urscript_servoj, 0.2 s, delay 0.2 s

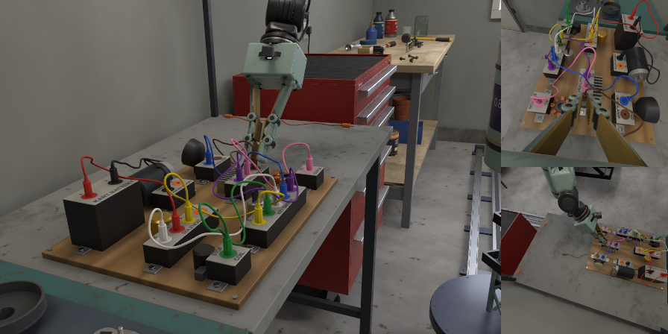R joints 6 51 117 102 29 -158, 815 85 78, 33 45 -83, 80 -60 -1, 11. Torso joints 260. Base. Camera 1008 1030 397, -17 -92 -34, -98 20 -5
servoj([0.0972, 0.8945, 2.0350, 1.7824, 0.5077, -2.7489])
rq_move(239)
set_torso([0.260])
set_base([0.000, 0.000, 0.0000])

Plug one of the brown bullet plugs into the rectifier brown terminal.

servoj([0.0957, 0.8943, 2.0354, 1.7850, 0.5075, -2.7502])
rq_move(222)
set_base([0.000, 0.000, -0.0003])
